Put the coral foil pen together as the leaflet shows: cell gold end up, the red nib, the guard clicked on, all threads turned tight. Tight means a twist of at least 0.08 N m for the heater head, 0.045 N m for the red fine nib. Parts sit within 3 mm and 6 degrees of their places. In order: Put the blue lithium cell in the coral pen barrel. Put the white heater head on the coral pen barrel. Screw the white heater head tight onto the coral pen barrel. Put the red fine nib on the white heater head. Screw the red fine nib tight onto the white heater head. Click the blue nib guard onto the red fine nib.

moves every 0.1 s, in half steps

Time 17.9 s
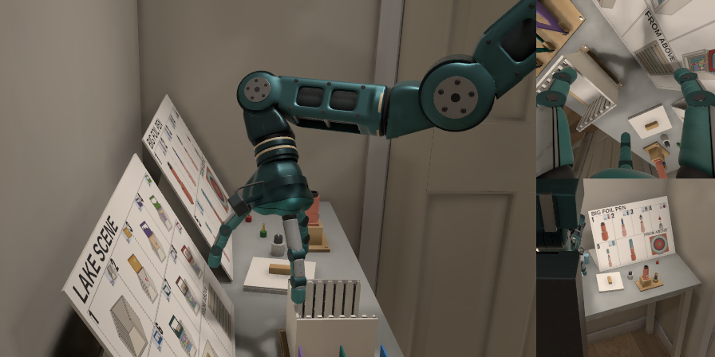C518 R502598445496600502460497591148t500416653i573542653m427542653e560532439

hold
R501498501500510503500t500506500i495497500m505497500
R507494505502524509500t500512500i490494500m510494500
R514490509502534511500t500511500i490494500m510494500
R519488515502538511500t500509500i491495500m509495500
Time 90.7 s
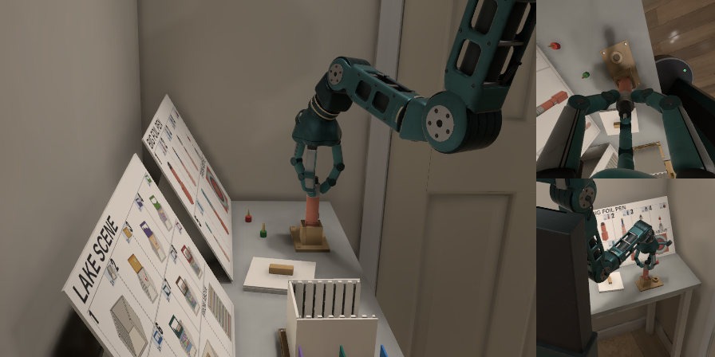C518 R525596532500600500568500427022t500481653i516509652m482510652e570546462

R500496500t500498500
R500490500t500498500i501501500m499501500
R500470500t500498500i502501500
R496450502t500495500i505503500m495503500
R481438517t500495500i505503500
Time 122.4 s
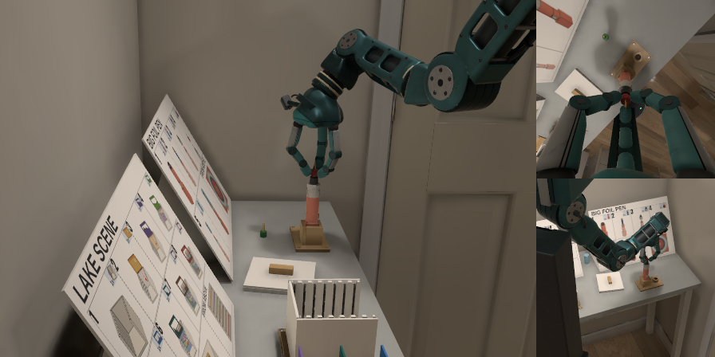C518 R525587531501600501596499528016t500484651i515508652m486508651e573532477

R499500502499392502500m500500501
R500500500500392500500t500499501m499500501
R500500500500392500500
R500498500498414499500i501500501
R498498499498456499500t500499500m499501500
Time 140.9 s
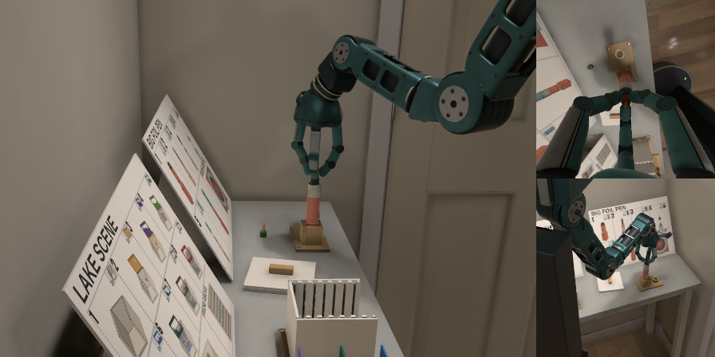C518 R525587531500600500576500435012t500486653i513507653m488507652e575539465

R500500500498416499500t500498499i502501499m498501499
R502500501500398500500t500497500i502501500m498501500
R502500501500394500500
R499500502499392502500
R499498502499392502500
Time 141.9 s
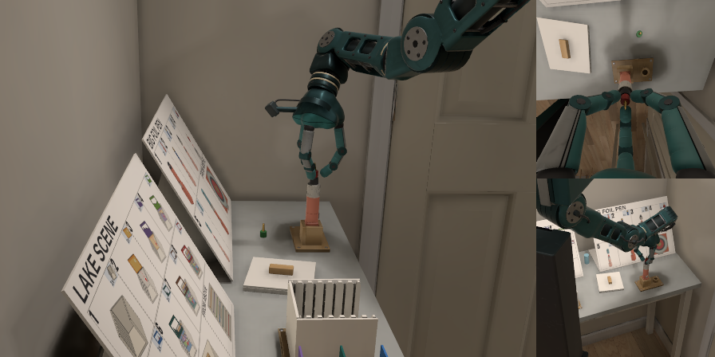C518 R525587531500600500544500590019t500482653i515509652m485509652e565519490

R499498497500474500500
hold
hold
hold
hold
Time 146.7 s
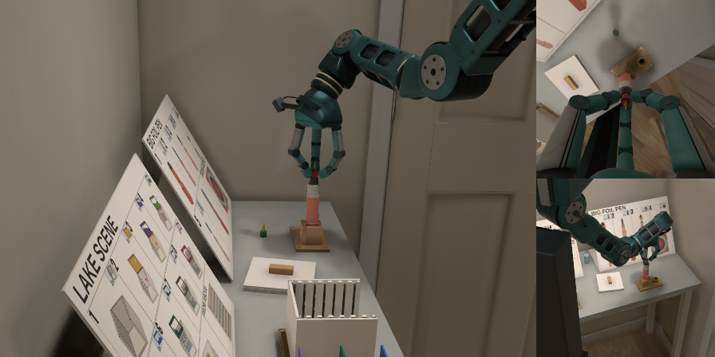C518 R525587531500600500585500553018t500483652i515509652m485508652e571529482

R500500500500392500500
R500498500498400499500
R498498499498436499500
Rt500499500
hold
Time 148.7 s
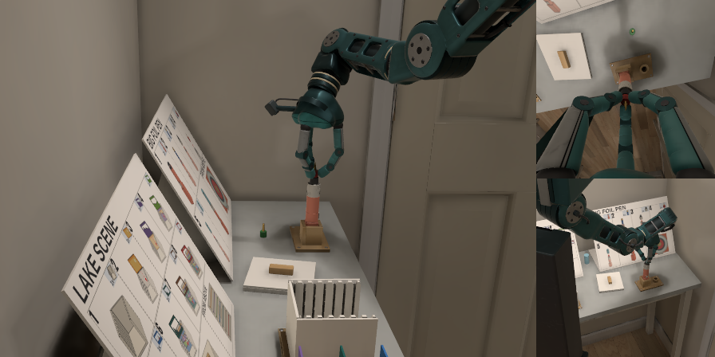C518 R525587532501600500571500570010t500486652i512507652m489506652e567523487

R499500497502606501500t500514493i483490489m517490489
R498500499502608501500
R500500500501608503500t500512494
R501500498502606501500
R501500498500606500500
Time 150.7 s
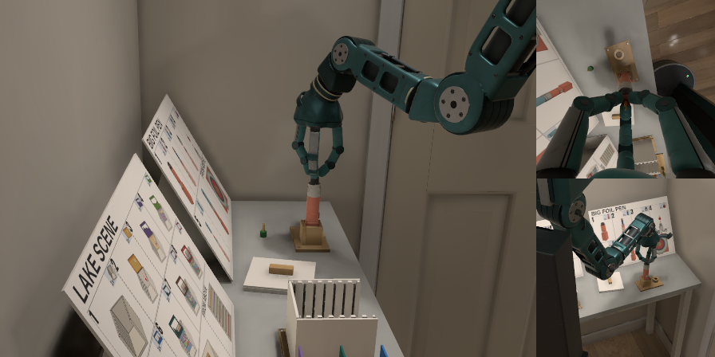C518 R525587531500600500573500431008t500487652i511506652m490506652e575539465

R500498500500496500500t500499500i499500500m501500500
R500498500500492500500i501500500m499500500
R500498500500482500500t500499500i501501500m499501500
R501500498500450500500t500499499i502501499m498501499
R501500498498416499500t500498499
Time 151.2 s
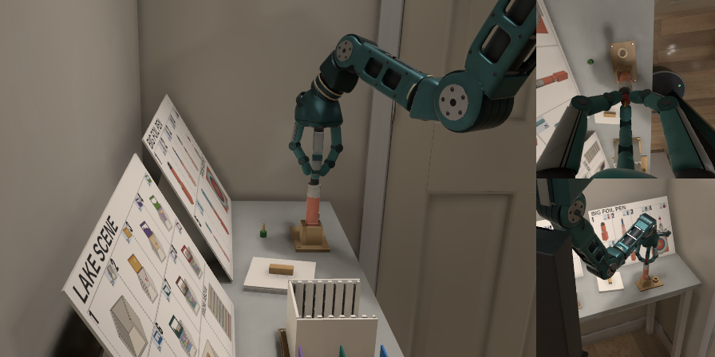C518 R525587531500600500588500452014t500485652i513508652m488507652e575539466

R502500501500396500500
R501500503500394500500t500499500
R499500502500392500500
R499498502500394500500m499500500
R499500502499394502500m498501500
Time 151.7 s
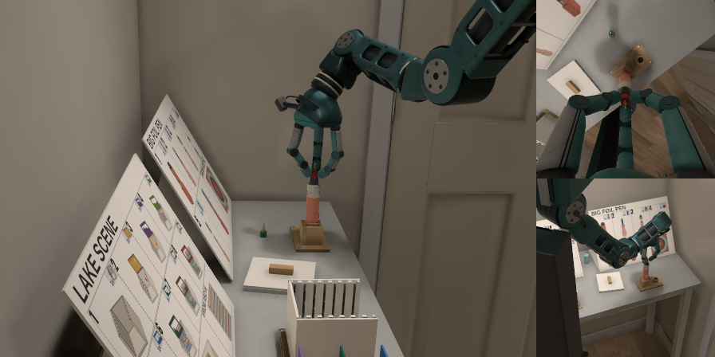C518 R525587531500600501590499545016t500483651i514508652m487508651e572531479

R499500502500394500500t500500501i501500501m498501501
R500498500498394499500t500499501
R500498500498400499500
R498498499497436501500
hold
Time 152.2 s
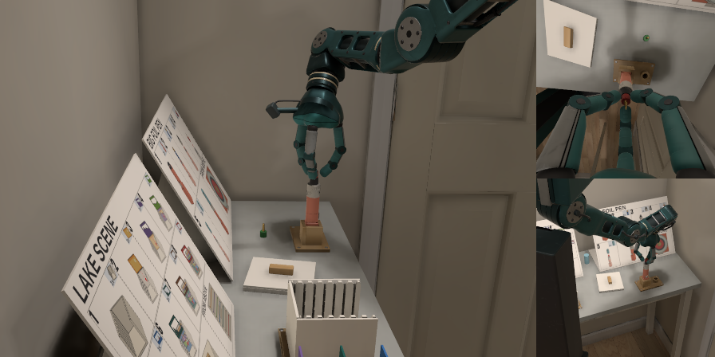C518 R525587531500600500535500594018t500483652i515509652m485509652e564517491

R500500500500496500500
hold
hold
R500500500
hold
R500500500500502500500t500504500i496497500m504498500
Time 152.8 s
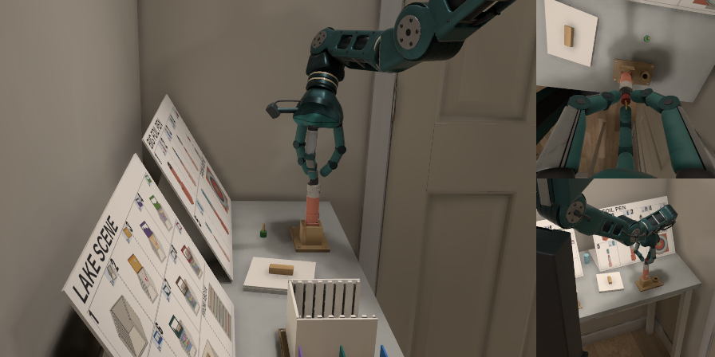C518 R525587531500600500533500594018t500483652i515509653m485509652e563516492

R500500500500504500500
R500500500500506500500t500505500i495497500m504497500
R500500500500510500500t500505500i499500500m505497500
R500502500500534500500t500501500i498499499m502499499
R502502501501570498500t500505497i491495495m508495495
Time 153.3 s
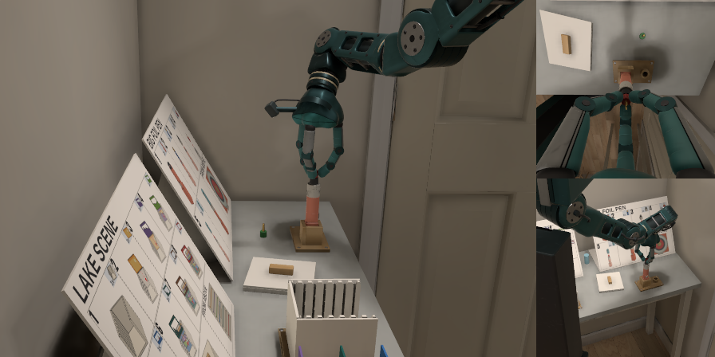C518 R525587531500600500550500586011t500486653i513507653m489507653e565519490

R501502498500596500500t500510494i484491491m513493491
R501500498502606501500t500514492i481489488m517491489
R501500498502608501500
R500500500502608501500
R500500500500606500500
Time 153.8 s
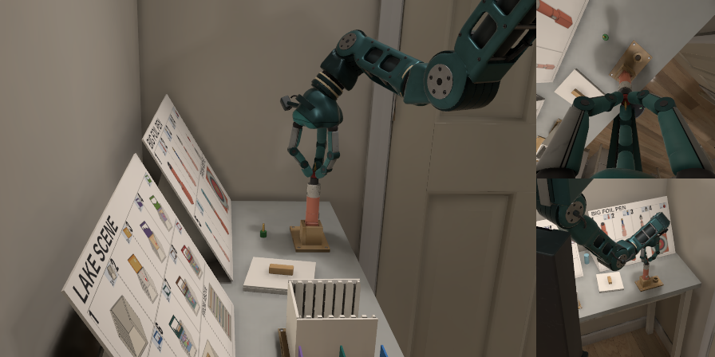C518 R525587531501600500599499510008t500487652i511506652m490506652e573533476

R501500498500606500500
R501500498502608501500t500512494i486491491m512493492
R500500500502608501500t500513493i485491490m514492491
R498500499502584501500t500514493i484490490m515491491
R498500499502544501500i485490490
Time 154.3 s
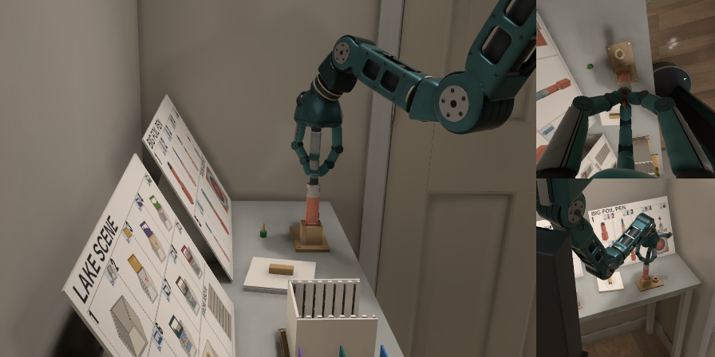C518 R525587531500600500574500432008t500486652i510506652m490506652e575539465

Rt500515492i485490491
hold
Ri485490490
R500500500i485490490m515490490
Ri485490490m515490490
R500502500i485490490m515490490
Ri486490490m515490490
Ri486490490m514490490
Ri486490490m514490490
Ri486490491m514490491
Rt500511494i489492493m511492493
R499500502498498499500t500504498i496497498m504497498
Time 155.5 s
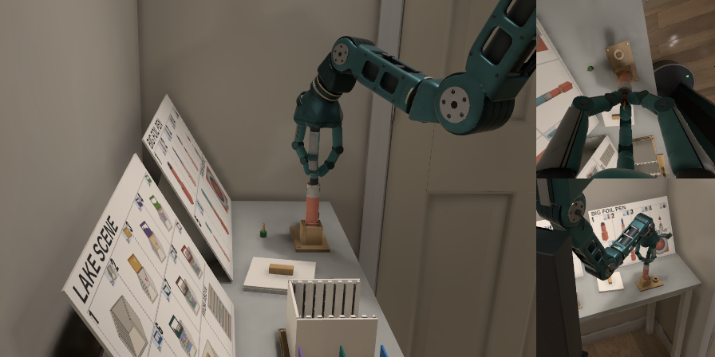C518 R525587531500600501573501431008t500486652i510506652m490506652e575539465

R499500502498496499500t500499500i501500500m499500500
R499500502500492500500t500499500
R500500500500482500500t500498500i501501500m499501500
R500502500500448500500t500498500i502501500m498501500
R500502500500412500500t500498500
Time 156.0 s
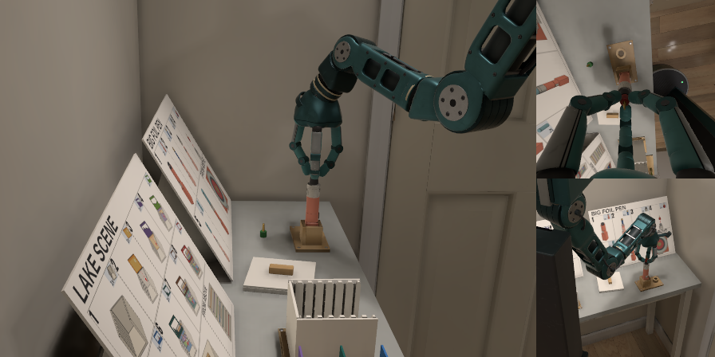C518 R525587531500600500580500440013t500484652i512507652m488507652e575539467

R501500503500392500500
R501498503499396502500i502501500m498501500
R499498502499434502500i502501500
R500498500499474502500
hold
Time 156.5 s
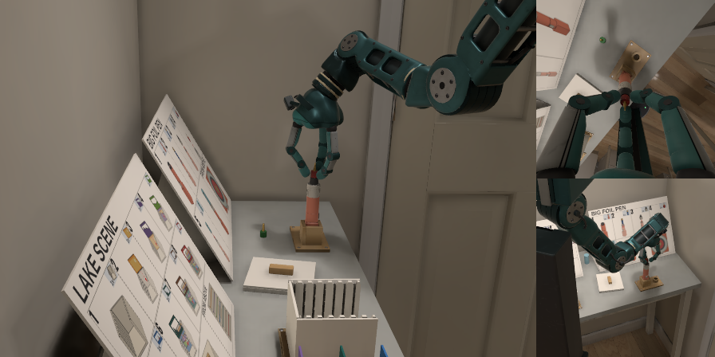C518 R525587531500600500599500511018t500482652i515508652m485509652e574534475

R500500500500500500500
R500500500
Rt500503500i498499500m502499500
R500500500500502500500t500505500i496498500m504498500
R500502500500504500500t500505500
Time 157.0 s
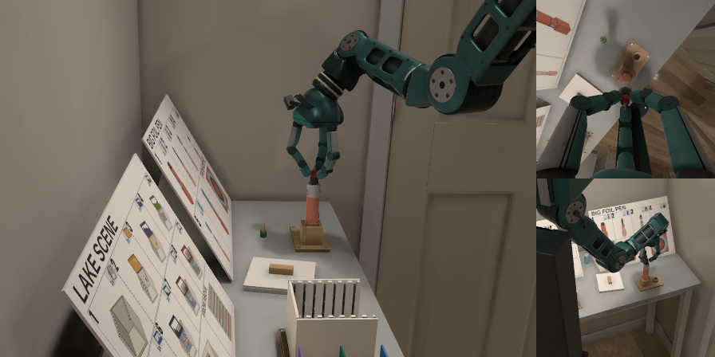C518 R525587531500600500599500511016t500484652i514508652m486508652e574534475

R500502500500508500500t500505500i496498500m504498500
R501500498500520500500t500501499i499499499m501499499
R501502498500554500500t500506497i492496496m507496496
R500502500500588500500t500511493i486492491m514492491
R500500500500606500500t500514492i483490489m517490489
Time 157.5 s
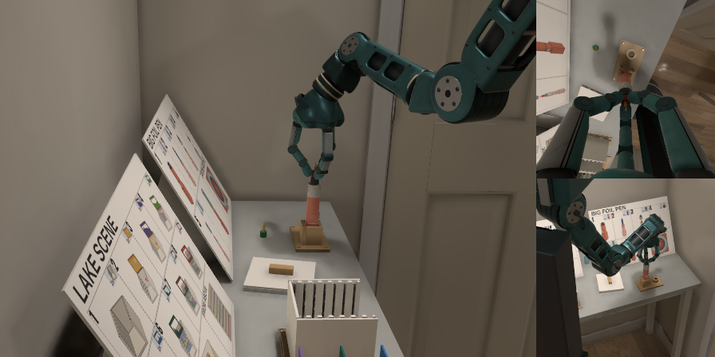C518 R525588531500600500597500474009t500487652i511506652m489506652e575537470

R500500500500604500500t500513493m516491490
R498498499502568501500i484491490
R498498499
hold
hold
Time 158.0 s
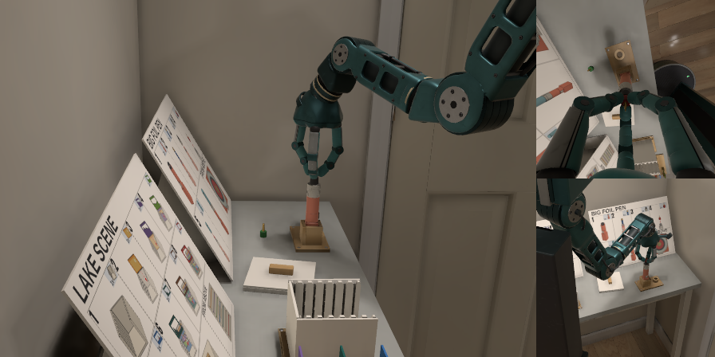C518 R525587531499600500573501431008t500488651i510506651m489506651e575539465

Rt500509495i488493493m512493493
R501500498498498499500t500503499i496498498m504498498
R501500498498492499500t500499500i501500500m499500500
R500498500500482500500t500499500i501501500m499501500
R502500501500454500500t500499500i501501500m498501500
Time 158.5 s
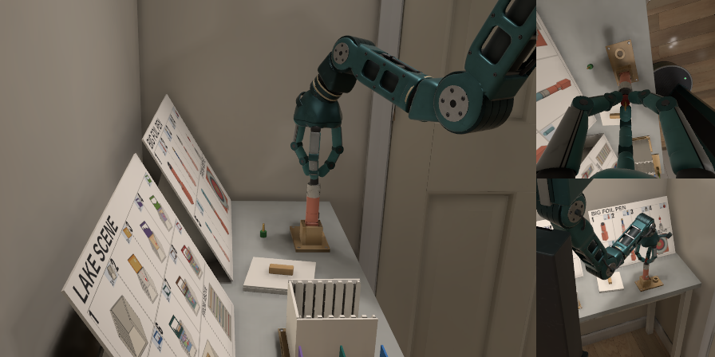C518 R525587531500600500577500437012t500485652i512507652m488507652e575539466

R502500501500424500500t500499500i501501500
R502500501500406500500
R500500500500402500500
R499498502500402500500
R499498502500402500500
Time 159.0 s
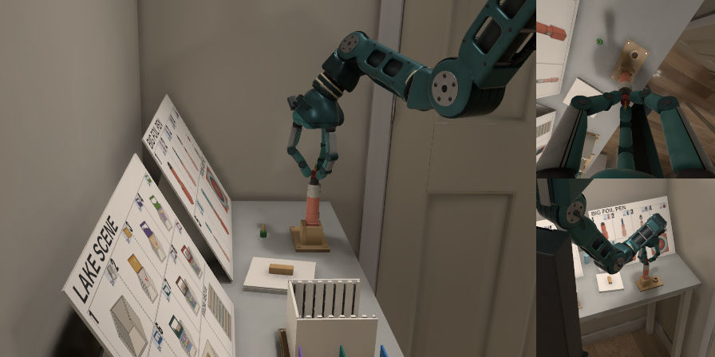C518 R525587531501600500600499510014t500484652i513508652m487508652e574534475

R499500502499402502500
R499500502499410502500
R500498500499442502500
hold
hold
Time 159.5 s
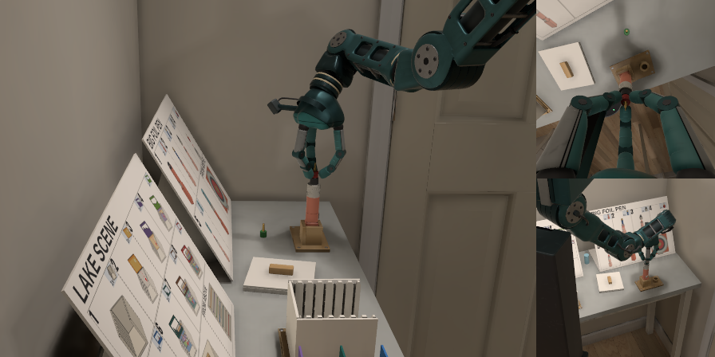C518 R525587531499600500576500565014t500484652i513508652m486508652e570526484

hold
R500500500t500502500i498499500m501499500
R499500502501504498500t500505500i497498500m503498500
R499502502501510498500m503498501
R500502500500520500500t500499500i501500500m503498501
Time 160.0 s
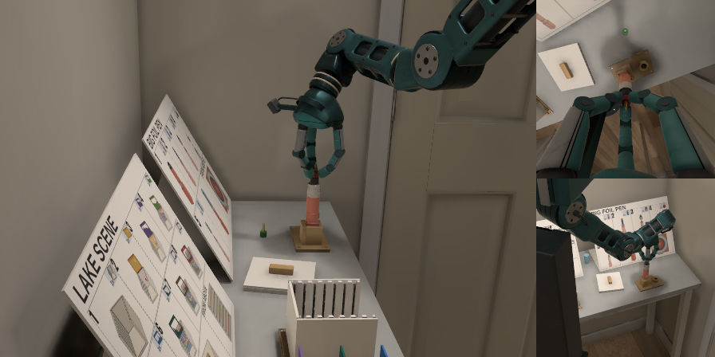C518 R525587531500600500577500564012t500486653i513507653m488507652e570527484

R501502498500548500500t500503498i495497498m503498498
R503502499500578500500t500509495i488493493m510495493
R501502498500594500500t500515492i482490489m515492489
R500500500500596500500
R500500500500596500500
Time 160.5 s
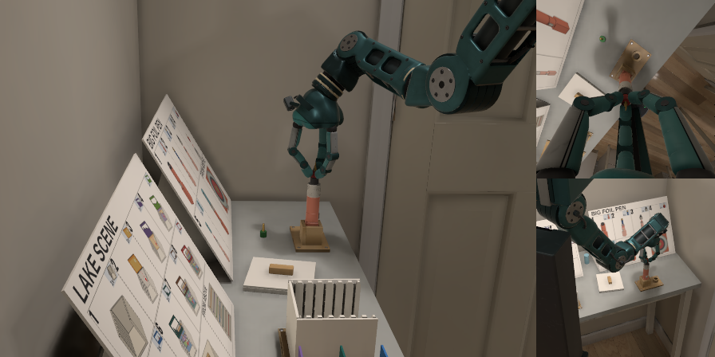C518 R525588531501600500600499503008t500487652i511506652m490506651e574535474

R500500500502598501500m514492492
R501500498502598501500i484490490
R501500498502592501500
R498500499500558500500
R498500499500524500500
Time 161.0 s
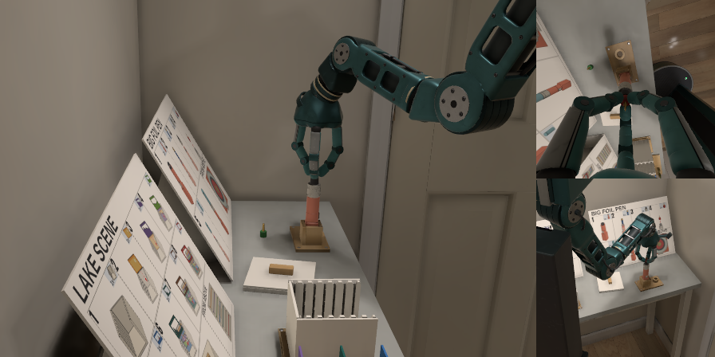C518 R525587531500600500574500433008t500487652i510506652m489506651e575539465

R500500500
hold
Rt500510495i489493493m511493493
Rt500504499i496497498m504498498
R500498500t500499500i501500500m499500500
R500496500t500499500i501501500
R500490500t500499499i501501500m499501500
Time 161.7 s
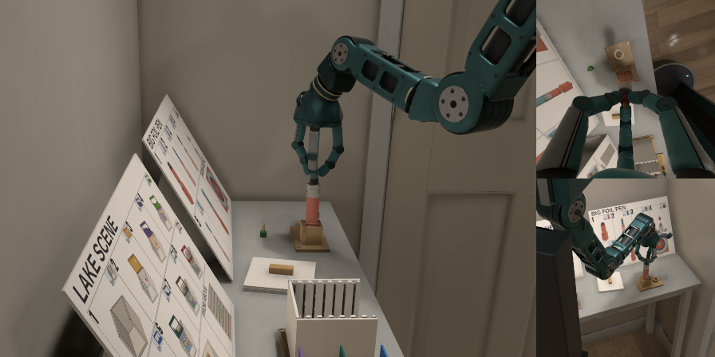C518 R525587531500600500572500431012t500485653i512507652m488507652e575539465

R500470500t500498499i502501499m498501499
R498450499500498500500t500496500i504502500m496502500
R490446490504490500500t500496500i504503500
R483454478508480502500i504502501m497502501
R475472467510470503500
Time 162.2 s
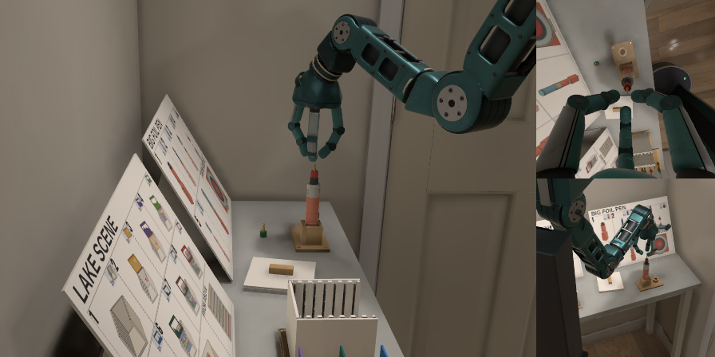C518 R523577529499600503577503436021t500481652i516509652m484509652e574539465

R470488464511464504500t500499501
R468500463513464505500m499501500
R471502467512464507500
R472502468512462507500
R473502471513462505500
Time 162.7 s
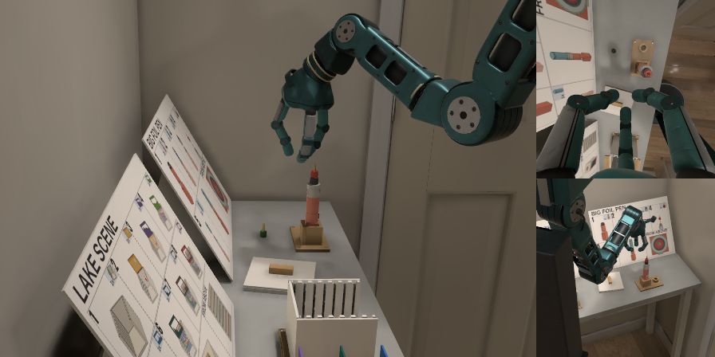C518 R515575520491599513593513465023t500480653i517510652m483510652e576542458

R475504472513464505500
R475502472511464504500
R478504471511464504500
R478504474512464507500
R478504474512462507500
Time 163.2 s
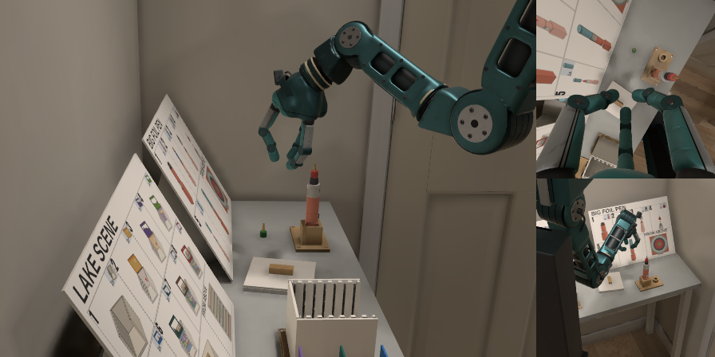C518 R509576513481596520598519499023t500480653i517510652m483510652e579544454

R478504474513462505500
R477504475513464505500
R477506475510464506500
R480506475510464506500
R480506475513462505500
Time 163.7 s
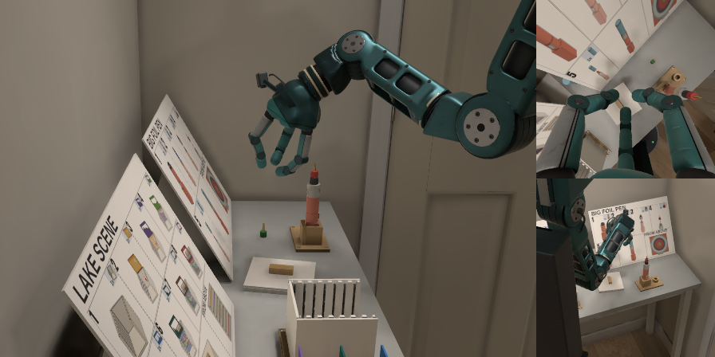C518 R503577506469592523592522534023t500480653i517510652m483510652e580544452

R479504476513462505500
R479504476513464505500
R479504476513464505500
R480506475511464504500
R479504476511462504500
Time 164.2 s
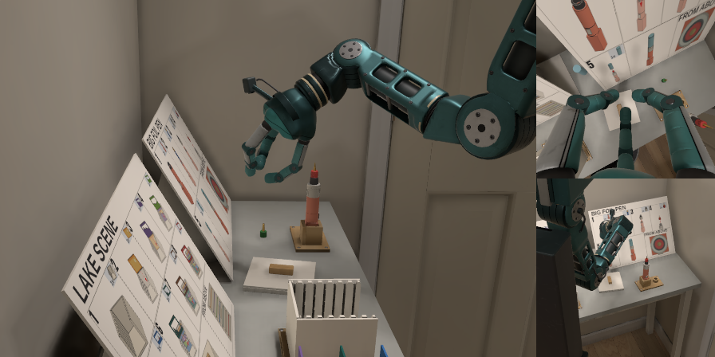C518 R498578501459588522576520562023t500480653i517510652m483510652e579544452

R477506475513462505500
R477506475512464507500
R477506475510464506500
R477504475511464504500
R477506475513464505500
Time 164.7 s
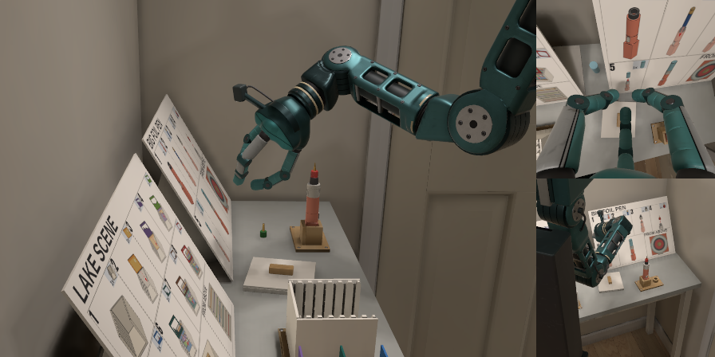C518 R492579494448584516550515585023t500480653i517510652m483510652e577543454

R476506474513462505500
R474506473513462505500
R474506473513464505500
R473506471511464504500
R471506470511464504500
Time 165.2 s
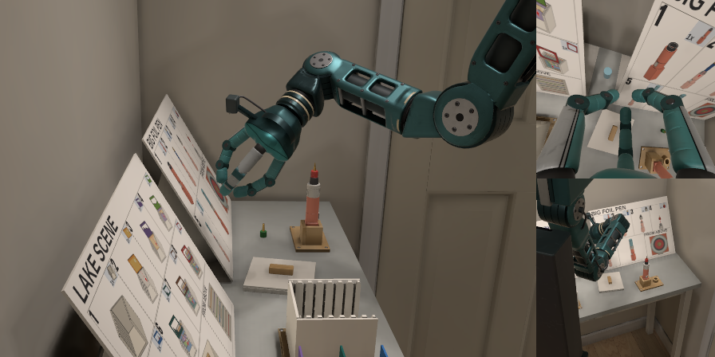C518 R484581486439579506516505599023t500480653i517510652m483510652e571541456

R471508467513464505500
R467510465513464505500
R466508464511466504500
R477504475508478502500
hold
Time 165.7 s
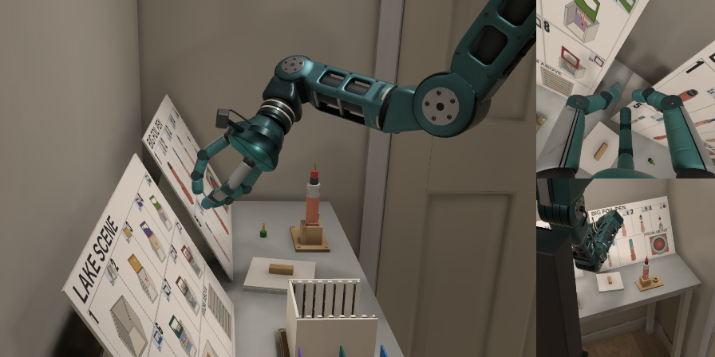C518 R476583477436577496487494599023t500480653i517510652m483510652e564538458

R501500498500498500500
hold
hold
R499500502
hold
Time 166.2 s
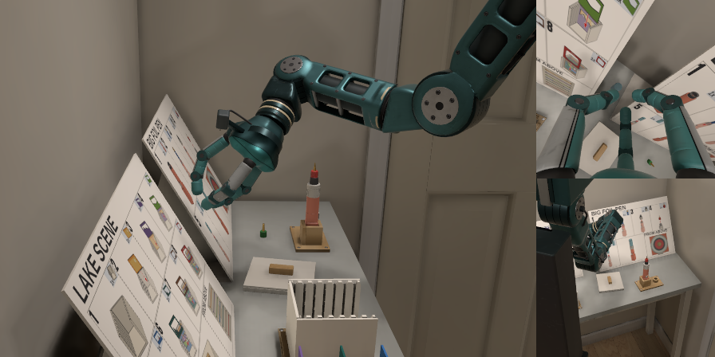C518 R477583477436577495486494599023t500480653i517510652m483510652e564538458

R500504500
R500518500e500518500
R500534500e500536500
R500548500e500546500
R500552500e500544500
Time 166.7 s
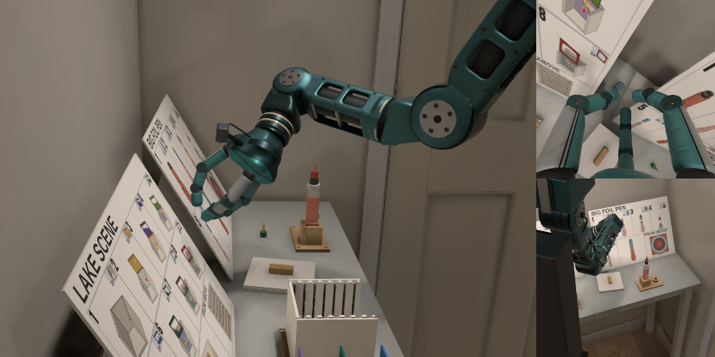C518 R476589477436577495486494599023t500480653i517510652m483510652e564544458

R500552500e500542500
R500542500e500542500
R500526500e500542500
hold
hold
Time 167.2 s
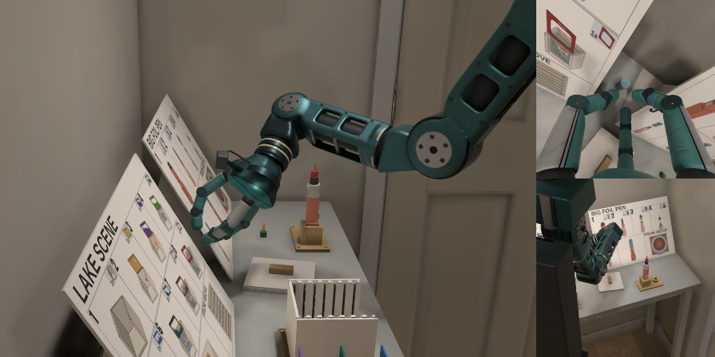C518 R476599477436577495486494599023t500480653i517510652m483510652e564554458

R500500500
hold
hold
hold
R496504500
R493508500
